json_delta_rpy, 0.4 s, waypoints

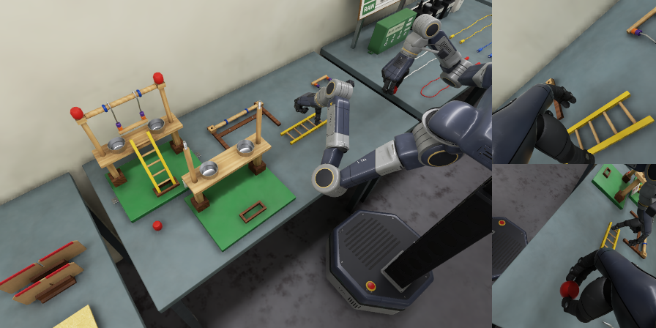R 385 -123 159, 0 -24 -97, 0 97 -24, 23, tips 15 26 124, 23 64 125, 6 64 125, -10 43 56, -22 42 51. L 531 180 79, 0 1 -100, -100 0 0, 86, tips 15 4 125, 24 -97 125, 6 -97 125, -10 -40 66, -22 -39 59. Base. Camera -29 901 951, 48 -35 -81, -60 -80 -1

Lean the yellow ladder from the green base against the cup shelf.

{"right": {"position": {"x": -0.3, "y": 0.6, "z": 0.2}, "grip": 0.09, "thumb": {"thumb_x": 0.5, "thumb_y": 11.5, "thumb_z": -3.1}, "index": {"index_x": -0.9, "index_y": -5.0, "index_z": -1.9}, "middle": {"middle_x": -0.1, "middle_y": -7.6, "middle_z": -2.9}, "ring": {"ring_x": -0.2, "ring_y": -0.5, "ring_z": 0.3}, "little": {"little_x": 0.4, "little_y": 0.0, "little_z": 0.1}}, "left": {"position": {"x": 0.1, "y": 1.7, "z": -45.1}, "rotation": {"roll": -0.2, "pitch": -0.2, "yaw": 0.0}, "thumb": {"thumb_x": 0.1, "thumb_y": 0.2, "thumb_z": 0.0}, "index": {"index_x": -0.1, "index_y": -0.4, "index_z": 0.0}, "middle": {"middle_x": 0.0, "middle_y": -0.2, "middle_z": 0.0}, "ring": {"ring_x": -0.1, "ring_y": -0.2, "ring_z": -0.2}, "little": {"little_x": 0.4, "little_y": -0.1, "little_z": -0.4}}}
